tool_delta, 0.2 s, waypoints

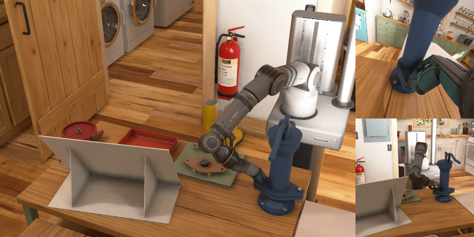R 250 954 1135, 46 86 23, 69 -18 -70, 0, tips 17 35 86, 16 47 90, 6 37 56. Base. Camera 1035, -1 53 85, 100 2 0

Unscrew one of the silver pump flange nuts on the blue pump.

R501497506502505492500t498502501i501494497m500500498 B500500500
